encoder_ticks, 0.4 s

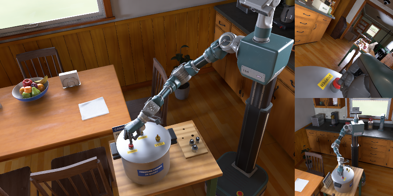R joints 36 38 -37 72 16 -35 46, 712 -294 972, 38 3 -92, 91 -19 37, 0, tips 21 44 80, 18 46 124, 6 44 75, -10 40 66, -23 39 60. Torso joints 852. Base. Camera 1223 571 2089, -47 -62 -63, -75 66 -9
2454,2478,1625,2865,2231,1652,2568,0,21,44,80,18,46,124,6,44,75,-10,40,66,-23,39,60,852,0,0,2048

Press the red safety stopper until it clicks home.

2450,2508,1630,2938,2258,1582,2566,0,21,44,80,16,52,126,6,44,74,-10,40,67,-22,38,61,851,0,0,2049
